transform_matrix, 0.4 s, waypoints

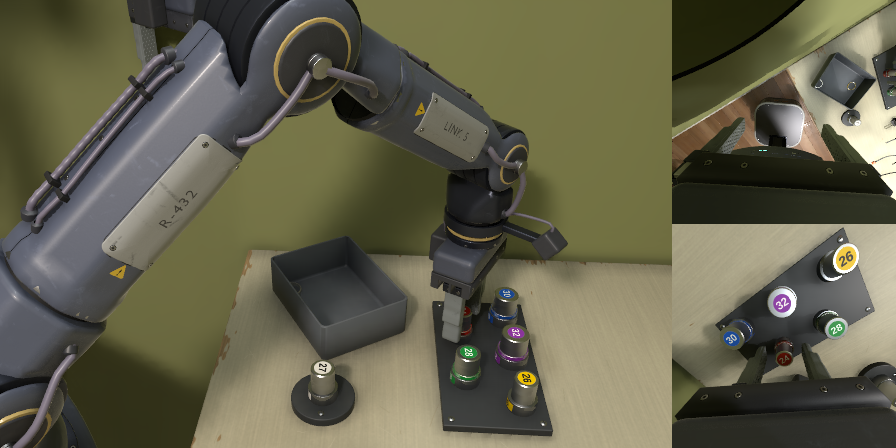R 545 -359 42, 0 0 -100, -99 -11 0, 50. L 446 -11 286, 0 0 -100, 0 -100 0, 110. Camera -46 -632 586, 66 52 -54, 62 -78 0
right matrix: 0.106 -0.994 -0.003 0.545 -0.994 -0.106 0.000 -0.359 0.000 0.003 -1.000 0.042; gripper: 0.050
left matrix: 1.000 0.001 -0.002 0.446 0.001 -1.000 0.000 -0.011 -0.002 0.000 -1.000 0.286; gripper: 0.110

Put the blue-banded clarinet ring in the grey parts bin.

right matrix: 0.109 -0.994 0.002 0.565 -0.994 -0.109 -0.001 -0.367 0.001 -0.002 -1.000 0.084
left matrix: 1.000 0.001 -0.001 0.446 0.001 -1.000 -0.001 -0.011 -0.001 0.001 -1.000 0.287
